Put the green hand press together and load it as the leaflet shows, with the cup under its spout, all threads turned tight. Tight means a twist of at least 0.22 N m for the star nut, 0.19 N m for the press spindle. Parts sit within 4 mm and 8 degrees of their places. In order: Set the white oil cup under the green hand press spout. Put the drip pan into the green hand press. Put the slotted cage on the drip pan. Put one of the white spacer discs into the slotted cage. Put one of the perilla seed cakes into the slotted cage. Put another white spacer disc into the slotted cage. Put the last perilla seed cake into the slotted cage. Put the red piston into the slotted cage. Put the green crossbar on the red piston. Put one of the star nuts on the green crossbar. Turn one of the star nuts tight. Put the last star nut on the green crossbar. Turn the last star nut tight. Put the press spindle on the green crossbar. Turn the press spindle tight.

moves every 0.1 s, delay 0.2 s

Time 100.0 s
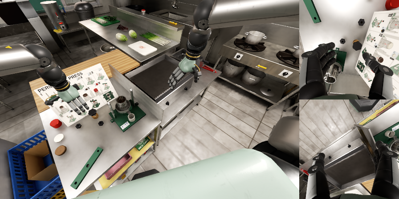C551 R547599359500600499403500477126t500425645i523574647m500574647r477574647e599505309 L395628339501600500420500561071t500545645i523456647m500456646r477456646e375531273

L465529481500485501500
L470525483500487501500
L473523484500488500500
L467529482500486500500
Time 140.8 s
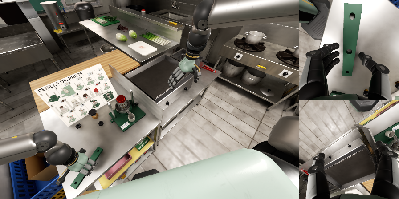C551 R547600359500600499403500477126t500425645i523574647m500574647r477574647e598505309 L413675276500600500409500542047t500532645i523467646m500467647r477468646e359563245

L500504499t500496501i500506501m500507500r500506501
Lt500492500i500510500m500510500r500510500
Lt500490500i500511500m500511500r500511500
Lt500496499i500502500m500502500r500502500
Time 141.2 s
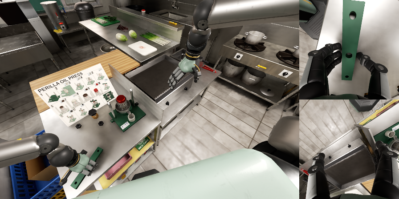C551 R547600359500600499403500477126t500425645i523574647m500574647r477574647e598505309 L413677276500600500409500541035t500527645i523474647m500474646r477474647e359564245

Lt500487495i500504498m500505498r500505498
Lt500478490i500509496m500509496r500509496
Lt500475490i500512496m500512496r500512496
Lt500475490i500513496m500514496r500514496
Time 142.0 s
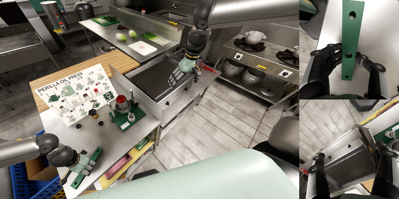C551 R547599359500600499403500477126t500425645i523574647m500574647r477574647e598505309 L413676276500600500409500541030t500524644i523476646m500476646r477476646e359564245

L501479499
L501482499
L501489499
hold
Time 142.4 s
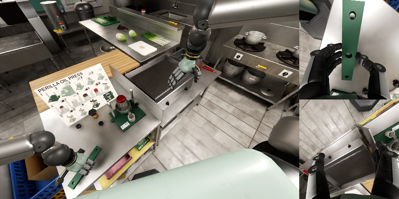C551 R547599359500600499403500477126t500425645i523574647m500574647r477574647e598505309 L413669276500600501409500541030t500524644i523476646m500476646r477476646e358561243

hold
hold
hold
hold
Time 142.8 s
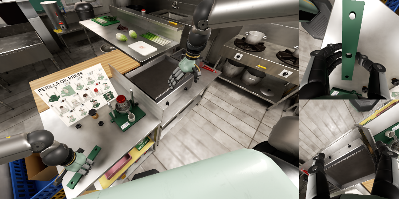C551 R547600359500600499403500477126t500425645i523574647m500574647r477574647e598505309 L413669276500600501409500541030t500524644i523476646m500476646r477476646e358561243

L502497499
hold
hold
hold
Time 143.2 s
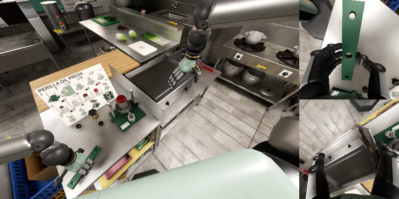C551 R547599359500600499403500477126t500425645i523574647m500574647r477574647e598505309 L413669276500600500409500541030t500524644i523476646m500476646r477476646e358561243

L500491499
L501484500
L503472504
L506462510500501501500e501481511
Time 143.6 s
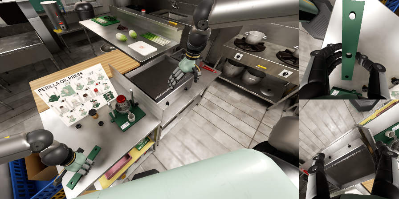C551 R547600359500600499403500477126t500425645i523574647m500574647r477574647e598505309 L413666276500600501409500541030t500524644i523476646m500476646r477476646e358560242

L513456521500503500500
L519456533499505500500
L523463542499506501500e518476548
L526471547500507500500e525470551
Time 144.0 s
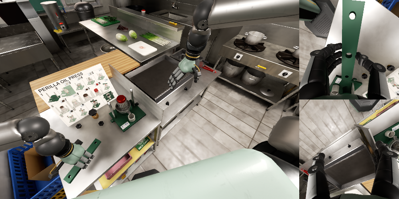C551 R547600359500600499403500477126t500425645i523574647m500574647r477574647e598505310 L418650285500600500411500545030t500524644i523476646m500476646r477476646e360552251

L526474549500507500500e527474547
L527475549500507500500e530474544
L527477548500507500500e534474541
L526477548501507500500e535479536
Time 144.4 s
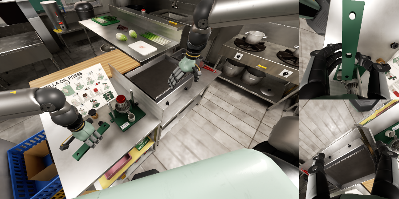C551 R547599359500600499403500477126t500425645i523574647m500574647r477574647e598505308 L429638306500600499416500555030t500524644i523476646m500476646r477476646e372540272

L527477549501507500500e534484532
L527476549501508500500e541479531
L526476548501508500500e543476527
L526476549501507500500e543482525
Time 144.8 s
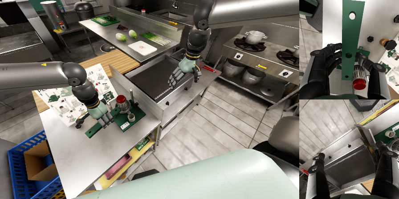C551 R547599359500600499403500477126t500425645i523574647m500574647r477574647e598505308 L441630328499600499423500564030t500524644i523476646m500476646r477476646e388531286

L524478546501506500500e542490523
L522480542501506500500e541494520
L517485533501505500500e535497516
L512490523501504500500t500477491m500515495r500515495e527499511
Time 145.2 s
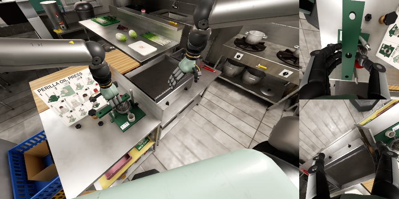C551 R547599359500600499403500477126t500425645i523574647m500574647r477574647e598505308 L452621348499600499430500571030t500524644i523476646m500476646r477476647e406525296

L506496512e517501507
L503498505501501499500e510502505
Le505502503
hold
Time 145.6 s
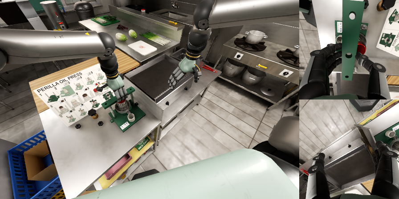C551 R547599358500600499403500477126t500425645i523574647m500574647r477574647e598505308 L456620356500600500433500574030t500524644i523476646m500476646r477476646e414525299

L499497498
hold
hold
hold
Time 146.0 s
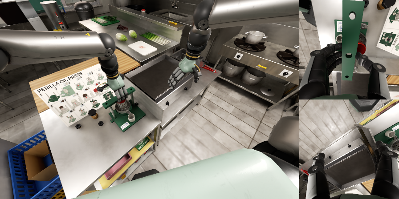C551 R547600359500600499403500477126t500425645i523574647m500574647r477574647e598505308 L456620356500600500433500574030t500524644i523476646m500476646r477476646e414525299

L498496497
hold
hold
L499496498
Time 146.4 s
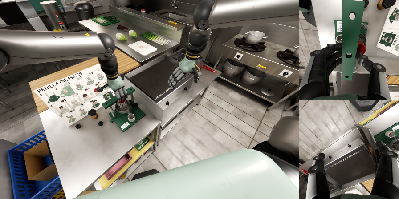C551 R547600359500600499403500477126t500425645i523574647m500574647r477574647e598505308 L456620356500600500433500574030t500524644i523476646m500476646r477476646e413525299

hold
hold
L498497503
L496498509
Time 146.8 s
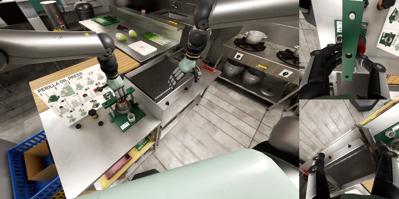C551 R547600359500600499403500477126t500425645i523574647m500574647r477574647e598505308 L456620356500600500433500574030t500524644i523476646m500476646r477476646e413525299

L494499515
L493501519500500501500
L494503516
L496506509
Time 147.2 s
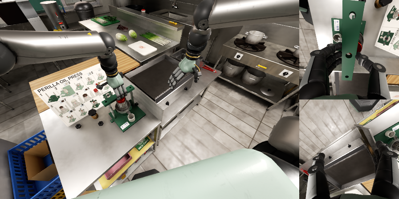C551 R547600359500600499403500477126t500425645i523574647m500574647r477574647e598505308 L454621363500600500433500574030t500524644i523476646m500476646r477476646e418527301

L498507503
L499507499
L499507497
L499508497
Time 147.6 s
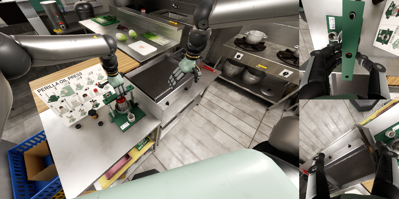C551 R547600358500600499403500477126t500425645i523574647m500574647r477574647e598505308 L453625366499600500433500574030t500524644i523476646m500476646r477476646e420531302

L499507498
L500504498
L500501498
hold
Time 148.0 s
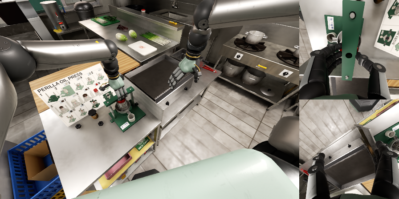C551 R547600358500600499403500477126t500425645i523574647m500574647r477574647e598505308 L453630366499600500433499574030t500524644i523476646m500476646r477476646e420533303

hold
L499497497
L499499497t500481493i500508498r500509498
L499499498t500488498i500500502m500506500r500502501
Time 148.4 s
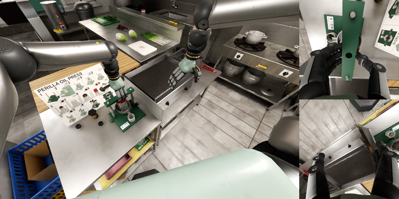C551 R547600358500600499403500477126t500425645i523574647m500574647r477574647e598505308 L453630366499600500433499574030t500524644i523476646m500476646r477476646e420533303

Lt500509506i500476506m500489504r500475505
Lt500536505i500438494m500468504r500446498
Lt500547501i500428482m500453499r500432486
Lt500544496r500448482
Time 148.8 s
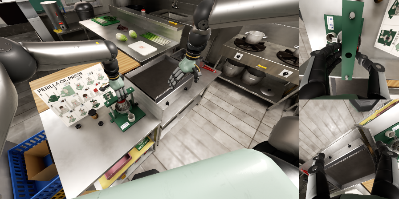C551 R547600359500600499403500477126t500425645i523574647m500574647r477574647e598505308 L453630366499600500433499574047t500531649i523454652m500466650r477456651e420534304

Lt500526495m500476495
Lt500513496i500489491r500486491
Lt500507498r500493495
Lt500505498r500494496
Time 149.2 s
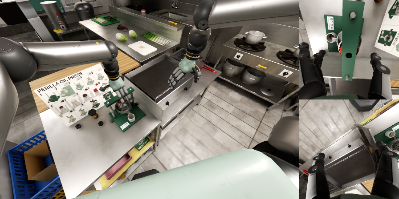C551 R547600359500600499403500477126t500425645i523574647m500574647r477574647e598505308 L453630366499600500433499574126t500571647i523400632m500428647r477404634e420534304

L498494498m500499500r500497497
L495488497500499500500t500499499m500502500
L484481492500496500500t500496500m500506500r500497497
L470478487500493500500t500492500m500509500
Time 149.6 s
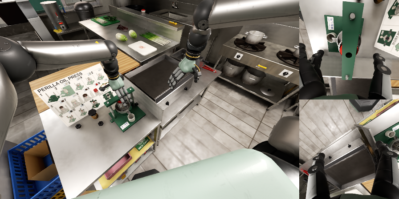C551 R547600359500600499403500477126t500425645i523574647m500574647r477574647e598505308 L452628366499600500433499574126t500575645i523398629m500426646r477400632e419532303

L455482482500490499500t500490500m500510500e465487483
L447488479500489499500t500489500m500511500
L452494480500490500500t500491500m500511500
L462497483499491500500t500493500m500512500
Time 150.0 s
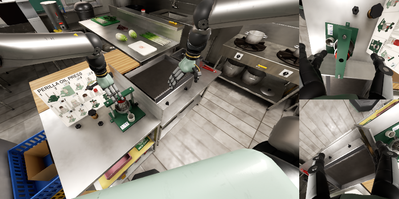C551 R547599359500600499403500477126t500425645i523574647m500574647r477574647e598505308 L434620359500600500423500564109t500565645i523398629m500438647r477401632e403526295

L467499486499492500500t500494500m500512500
L467500486500493501500t500494499m500512500
L458503483500491501500t500493499m500512500
L448506479500488500500t500492499m500512500e472504478
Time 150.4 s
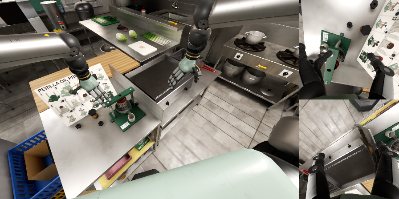C551 R547599359500600499403500477126t500425645i523574647m500574647r477574647e598505308 L418620353500600500416500554087t500557646i523398629m500452647r477401632e392526288

L445512477500487500500t500491500m500512500e472507476
L446517477500487500500t500491500m500510500e474512478
L457519481500489500500t500491500m500505500e481513484
L468519486500491501500t500491500m500504500
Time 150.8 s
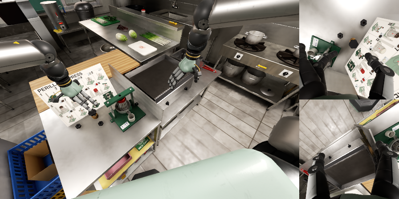C551 R547599359500600499403500477126t500425645i523574647m500574647r477574647e598505309 L396625345500600500407500537066t500549645i523398629m500465647r477401632e379529277

L478519490500493501500t500491500
L481521491500494501500t500490500
L481532491500494500500t500498500m500505499
L479544491501494500500t500490499i500502502m500517496r500499499e494532500
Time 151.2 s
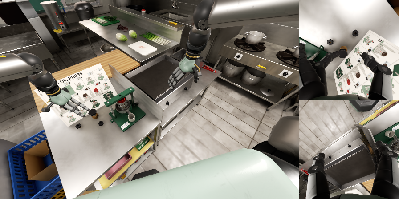C551 R547599359500600499403500477126t500425645i523574647m500574647r477574647e598505309 L384635340499600500403500526053t500539645i523398629m500469647r477401632e373535273

L482551491500495500500t500498500i500499500m500499500r500496497
L488551493500496500500t500495500m500496501
L495542496
L499529498
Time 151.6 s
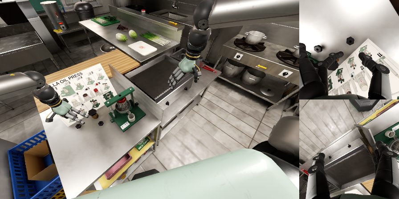C551 R547599359500600499403500477126t500425645i523574647m500574647r477574647e599505309 L376657337500600499402500518043t500534645i523397629m500473646r477399631e372548273

L501518498t500499500
L501510498
L501503499
hold
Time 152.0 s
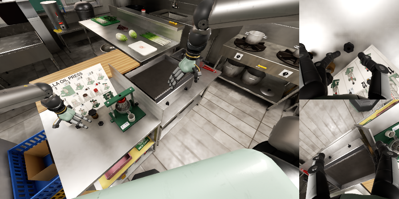C551 R547599359500600499403500477126t500425645i523574647m500574647r477574647e598505309 L375666337500600499402500517045t500532645i523397629m500470647r477397629e373554274

hold
hold
L501499499
hold
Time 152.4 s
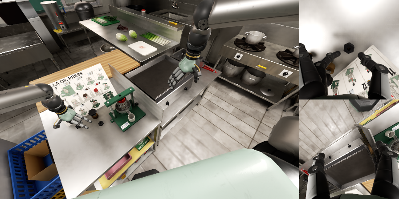C551 R547599359500600499403500477126t500425645i523574647m500574647r477574647e598505309 L375667337500600499402500518045t500532645i523397629m500470647r477397629e373554275

L502499500
hold
hold
hold
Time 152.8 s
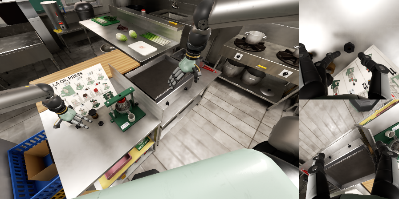C551 R547599359500600499403500477126t500425645i523574647m500574647r477574647e598505309 L376667337500600500402500518045t500532645i523397629m500470647r477397629e373554275

L500508497501501500500m500501500
L500516496501502500500t500495499i500501501m500508498r500501501
L500517497t500499500m500502500r500500499
L501513498500501500500t500497499m500504499r500501500
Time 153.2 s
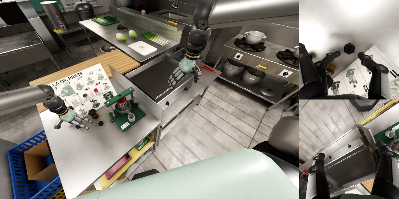C551 R547599359500600499403500477126t500425645i523574647m500574647r477574647e598505309 L376670337500600500402500519043t500532645i523397629m500471647r477397629e373556275

L501507499t500489498i500503502m500514496r500503503
L501503499t500498500i500500499m500502500r500499499
Lt500496501i500499499m500503501
Lt500496499i500499499m500506499r500500499
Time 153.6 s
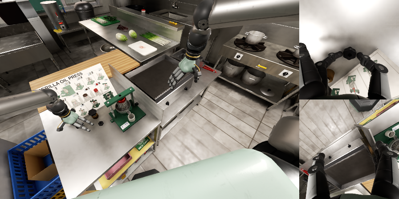C551 R547599359500600499403500477126t500425645i523574647m500574647r477574647e598505309 L376675336500600500402500520030t500527644i523400631m500479645r477398630e374559276

Lt500486496i500503503m500521493r500502501
Lt500477491i500506505m500533484r500503503
L500499499t500477491i500506505m500532484r500505504
L500499499t500475490i500506505m500534483r500505503
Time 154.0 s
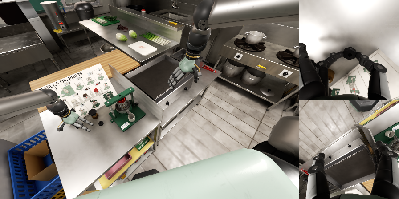C551 R547599359500600499403500477126t500425645i523574647m500574647r477574647e598505309 L376675336500600500402500520027t500525644i523400632m500480645r477404635e374559276

Li500506505r500505504
Lt500476491i500507505r500505503
Li500507504r500507504
L500496499i500506504r500505503
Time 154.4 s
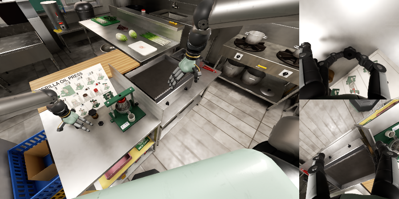C551 R547599359500600499403500477126t500425645i523574647m500574647r477574647e598505309 L376675336500600500402500520026t500524644i523407637m500480645r477409639e374559276

L500492499t500477491i500507504r500505503
L501487499i500507504r500505503
L501484499
L501484499
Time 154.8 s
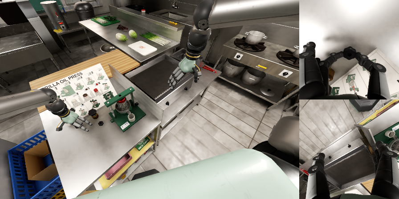C551 R547599359500600499403500477126t500425645i523574647m500574647r477574647e598505309 L376672336500600500402500520026t500524644i523415642m500480645r477416643e373557275

L501486499i500503501r500501500
L501492499
L500497499i500503501r500501500
Li500502501r500502501
